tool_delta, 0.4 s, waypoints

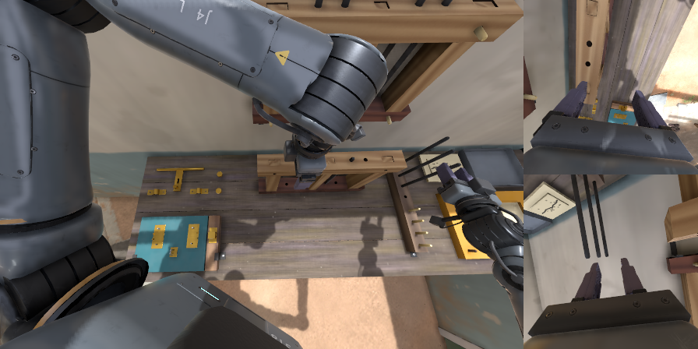R 552 490 188, 30 42 85, -94 0 34, 37. L 92 421 169, 0 100 0, 4 0 -100, 81. Base. Camera 812, 0 94 34, 100 0 0

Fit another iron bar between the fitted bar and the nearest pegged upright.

R500454507516500508500 L500500500 B500500500
